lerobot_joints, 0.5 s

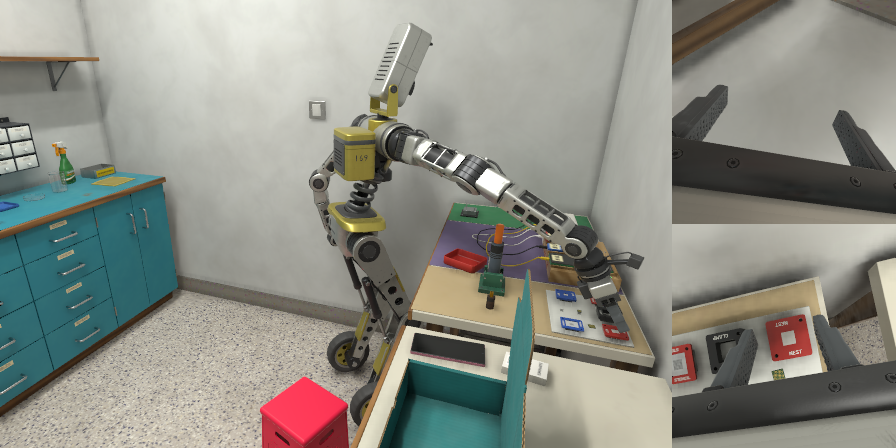R joints 77 86 -119 37 -37 35 -30, 314 -815 853, 43 -33 -84, -60 -80 0, 59. L joints -40 18 -13 60 22 42 47, 126 309 542, 86 -2 -51, -37 68 -64, 110. Torso joints 404. Base. Camera -550 -1454 1412, 26 90 -35, 96 -28 0
{"right_j1.pos": 77.2, "right_j2.pos": 85.5, "right_j3.pos": -119.2, "right_j4.pos": 37.4, "right_j5.pos": -37.5, "right_j6.pos": 34.9, "right_j7.pos": -30.4, "right_grip.pos": 54, "left_j1.pos": -40.5, "left_j2.pos": 18.2, "left_j3.pos": -12.6, "left_j4.pos": 59.7, "left_j5.pos": 22.0, "left_j6.pos": 42.4, "left_j7.pos": 46.5, "left_grip.pos": 100, "t1.pos": 404.3, "forward.pos": 0.0, "left.pos": 0.0, "turn_left.pos": 0.0}

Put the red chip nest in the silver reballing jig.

{"right_j1.pos": 72.4, "right_j2.pos": 83.4, "right_j3.pos": -119.1, "right_j4.pos": 34.6, "right_j5.pos": -30.0, "right_j6.pos": 34.2, "right_j7.pos": -34.2, "right_grip.pos": 54, "left_j1.pos": -40.5, "left_j2.pos": 18.2, "left_j3.pos": -12.6, "left_j4.pos": 59.7, "left_j5.pos": 22.0, "left_j6.pos": 42.4, "left_j7.pos": 46.5, "left_grip.pos": 100, "t1.pos": 404.3, "forward.pos": 0.0, "left.pos": 0.0, "turn_left.pos": 0.0}
